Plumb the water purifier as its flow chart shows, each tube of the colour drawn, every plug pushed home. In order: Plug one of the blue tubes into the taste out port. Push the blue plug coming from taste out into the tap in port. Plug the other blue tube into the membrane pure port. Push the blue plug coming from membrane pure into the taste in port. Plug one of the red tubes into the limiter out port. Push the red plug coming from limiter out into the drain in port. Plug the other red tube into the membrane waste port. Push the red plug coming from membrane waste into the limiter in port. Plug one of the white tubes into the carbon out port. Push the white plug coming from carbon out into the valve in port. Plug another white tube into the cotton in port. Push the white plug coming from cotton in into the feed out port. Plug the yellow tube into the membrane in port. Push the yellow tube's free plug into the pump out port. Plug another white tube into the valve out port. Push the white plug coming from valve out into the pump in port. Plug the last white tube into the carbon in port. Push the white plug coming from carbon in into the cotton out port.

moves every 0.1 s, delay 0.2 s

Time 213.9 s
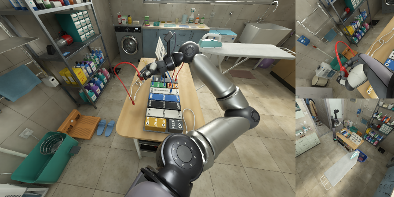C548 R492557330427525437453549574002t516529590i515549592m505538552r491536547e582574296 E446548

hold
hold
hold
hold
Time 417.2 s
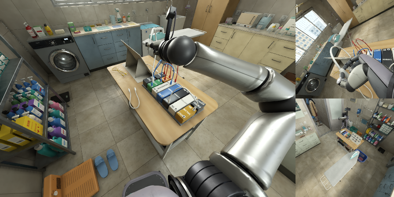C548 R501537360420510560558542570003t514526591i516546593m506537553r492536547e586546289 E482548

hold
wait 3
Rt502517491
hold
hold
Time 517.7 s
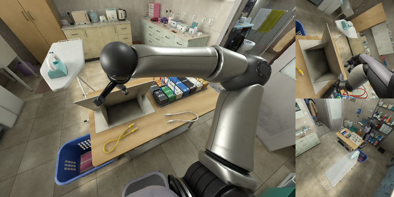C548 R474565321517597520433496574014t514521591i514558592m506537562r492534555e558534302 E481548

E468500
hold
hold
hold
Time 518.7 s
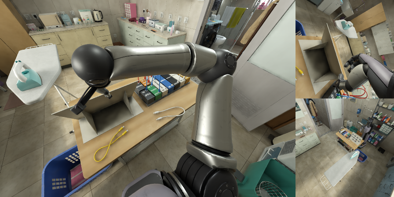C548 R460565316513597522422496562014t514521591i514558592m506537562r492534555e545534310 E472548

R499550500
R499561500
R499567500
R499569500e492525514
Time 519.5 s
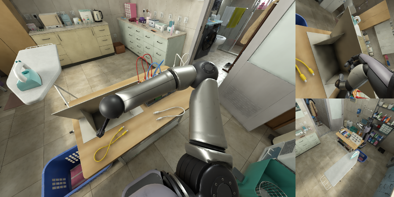C548 R459601316513597522422497562014t514521591i514558592m506537562r492534555e543545317 E472548

R497568504502501498500e478534511
R495566508503502497500
R494561511504503497500
R494549511504503497500
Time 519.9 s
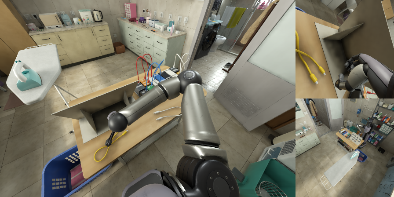C548 R459625317515596523422497563014t514521591i514558592m506537562r492534555e537555321 E472548

R495535509
R497519505
R499509502501500500500
hold
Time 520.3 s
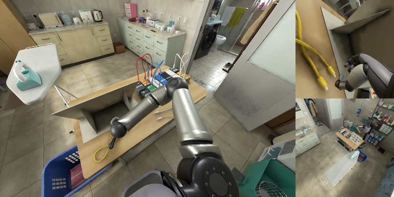C548 R457641321519595526424497565014t514521591i514558592m506537562r492534555e529564323 E472548

hold
hold
R498505497
R498512495
R497519493e491516500
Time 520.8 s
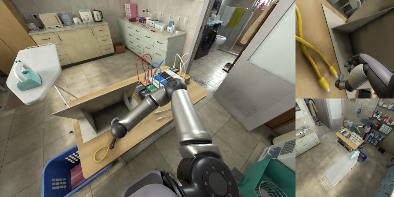C548 R457643322519594527424497565014t514521591i514558592m506537562r492534555e528566323 E472548

R498521493
R498518495
R499512497
R499506499
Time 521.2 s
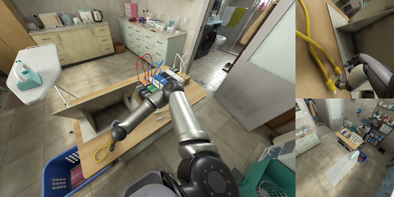C548 R457648320519594527424497565014t514521591i514558592m506537562r492534555e525570323 E472548

Rt501504500i500496500
R501505500t502505500i500495500
Ri501495500
Ri501495500
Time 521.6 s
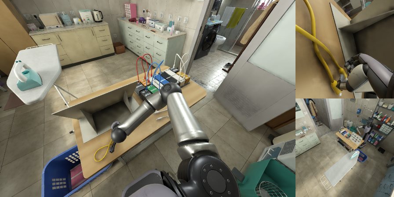C548 R456650320519594527424497565013t512521590i514557592m506537562r492534555e524571323 E472548

Ri501495500
Rt502501500i500495500
Rt502502501i500495500
Rt502498500i500499499
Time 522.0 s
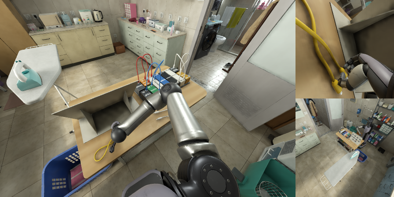C548 R456650320519594527424497565005t512527590i515550592m506537562r492534555e524571323 E472548

Rt503501499i501497498
Rt503503498i501495497m500500497r500500498
Rt503505498i501494497
Rr500500497
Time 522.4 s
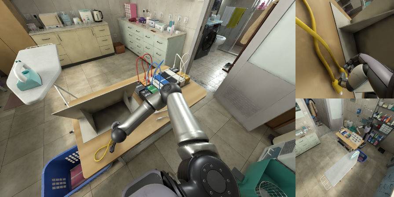C548 R456651320519594527424497565004t512527590i515549592m506537562r492534555e524571323 E472548

Rt503506498i502492496m500500497
Rr500500498
Rm500500497r500500498
hold
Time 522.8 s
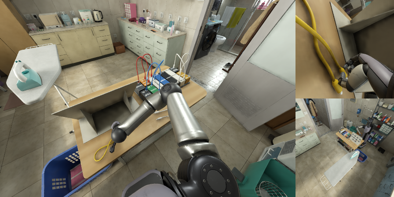C548 R456651320519594527424497565003t512527590i516549592m506537559r492534552e524571323 E472548

R499500500i500493497m500500498r500500498
hold
Rm500500498r500501498
R500500499
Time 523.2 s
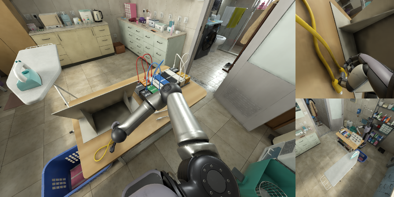C548 R456650320519594527424497565003t513527590i517548592m506537555r492534550e524571323 E472548

R499500499500500500500
hold
R499500500m500501499r500501499
hold
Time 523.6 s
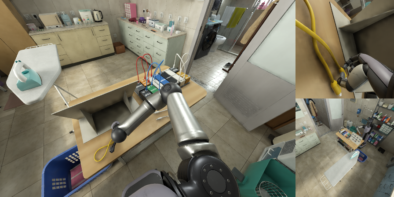C548 R456650320519594527424497565004t513526590i516548592m506537554r492535548e524571323 E472548

hold
Rt501503499i500497499
Rt500499500i500501500m500499501r500499501
Rt500498500i500502500
Rt500497500i500503500
Rt500496500i500504500
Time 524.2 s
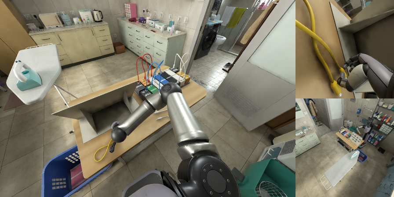C548 R456650320519594527424497565004t513526590i516548592m506538553r492536547e524571323 E472548

Rt500491501i499510500m500500502r500500502
Rt500487501i498513500m500500505r500499504
R500500499t500487500i498510499m500499506r500499505
Rt500494499i498505499m500500505r500499505
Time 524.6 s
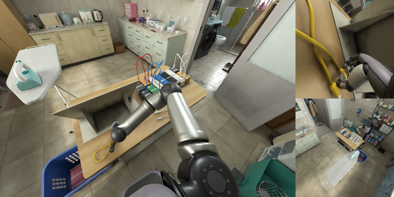C548 R456650320519594527424497565012t513521590i516554592m506537554r492535549e524571323 E472548

Rt500500499m500500504r500500503
Rt500503500r500500502
Rt500501500i500499500
Rt500504500i500495500
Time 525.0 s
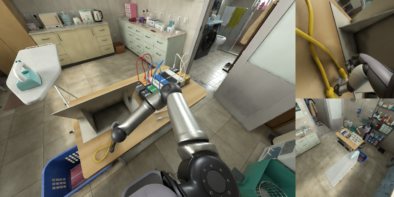C548 R456651320519594527424497565026t513511590i514563591m506537561r492534554e524571323 E472548

Rt501504500
Rt501504500i501495500
Ri501495500
Rt500503500i500495500
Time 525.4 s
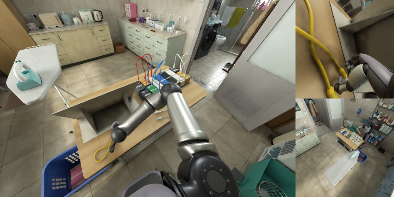C548 R456650320519594527424497565021t513515590i514560591m506537562r492534555e524571323 E472548

Rt500504500i500495500
Rt500504500i500495500
Rt501504500i501495500
Rt501504500i501495500
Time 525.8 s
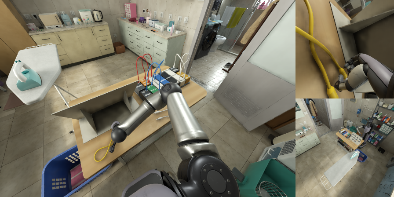C548 R456650320519594527424497565014t514519591i515554591m506537562r492534555e524571323 E472548

Rt500504500i500495500
Rt500504500i500495500
Rt500504500i501495500
Rt500501499i500499499
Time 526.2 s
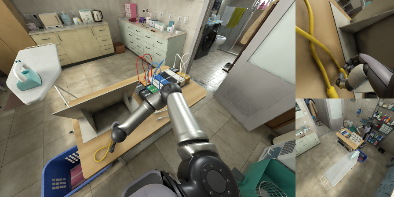C548 R456650320519594527424497565006t515524591i515548592m506537562r492534555e524571323 E472548

Rt501503498i501496497m500500499r500500499
Rt501506497i501494496m500500497r500500497
Ri501494496
Rm500500497r500500498
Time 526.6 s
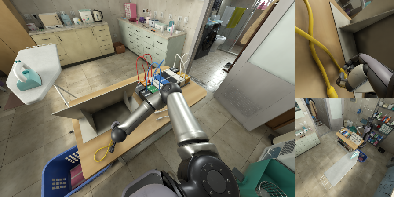C548 R456650320519594527424497565005t515525591i516547592m506537562r492534555e524571323 E472548

Rt500506497m500500497r500500498
Rr500500498
Rm500500497r500500498
hold
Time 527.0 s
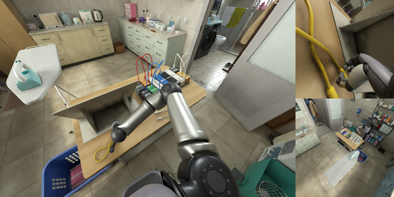C548 R456650320519594527424497565004t515525591i515547592m506537558r492534552e524571323 E472548

Rr500500498
Rt500503499i500497499r500500499
Rt500499500i500501500m500500501r500500501
Rt500498500i500502500
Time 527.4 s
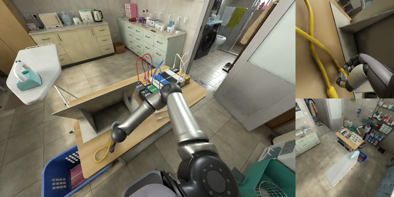C548 R456650320519594527424497565004t515525591i515547592m506537555r492534549e524571323 E472548

Rt500497500i500503500
Rt500496500i500504500
Rt500498500i499506500m500500502r500500502
Rt500502500m500500504r500500503
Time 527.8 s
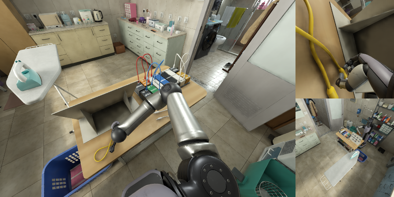C548 R456650320519594527424497565008t514522591i515549592m506537556r492534551e524571323 E472548

Rm500500505r500500503
R500501499r500500503
R501505498i500499500m499500503
R502506498t500505500i501494500
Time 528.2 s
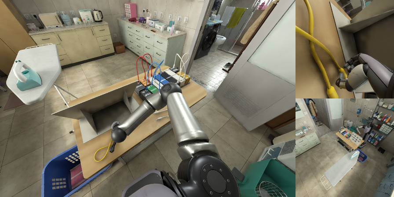C548 R456651320519594527424497565010t514523591i514555592m506537561r492534554e524571323 E472548

hold
Rt500504500i500494500
Rt500498499i500499499
Rt501500498i501497498m500500499
